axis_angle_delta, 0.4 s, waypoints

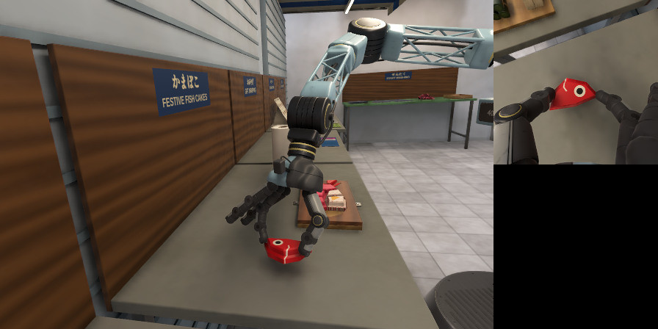R 849 270 812, 29 38 -88, 80 -60 0, 74, tips 0 -50 176, 30 126 156, 0 47 178, -30 126 155. Base. Camera 908 826 1127, 1 -97 -26, -100 0 -7

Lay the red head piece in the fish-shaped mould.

position: -1.4 -2.2 2.7; rotation: -0.07 0.08 0.99 1.5; gripper: 5.9; thumb: 0.0 0.6 -0.1; index: 0.0 0.0 0.0; middle: 0.0 -0.8 -0.1; ring: 0.0 0.0 0.0
base: 0.0 0.0 0.0
